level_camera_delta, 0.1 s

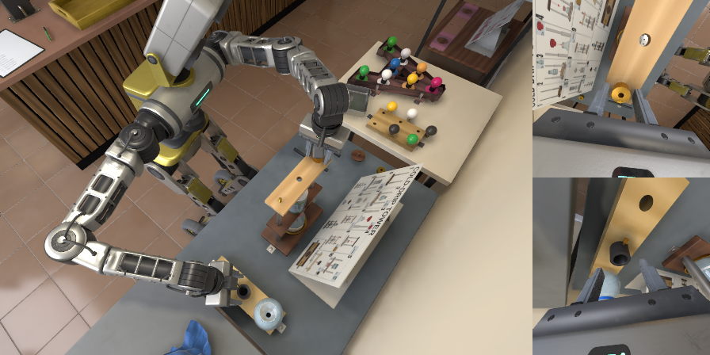R -102 902 132, 42 91 -1, 3 0 100, 63. L 126 655 436, 0 100 0, -86 0 50, 42. Base. Camera 1729, -2 87 49, 100 2 0

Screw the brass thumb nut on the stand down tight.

R500500500 L500499500500447500480
